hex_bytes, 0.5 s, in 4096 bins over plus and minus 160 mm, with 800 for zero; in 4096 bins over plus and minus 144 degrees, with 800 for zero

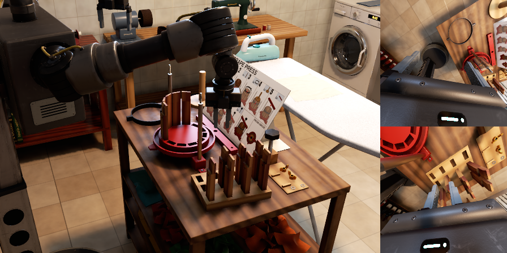R 108 648 1145, 0 100 0, 100 0 -2, 26. L -297 462 1613, 0 100 0, 96 0 -29, 110. Base. Camera 1681, 0 50 87, 100 -1 0

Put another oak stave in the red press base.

5A585096F8017FF72DC2F800800800800800800000800800800
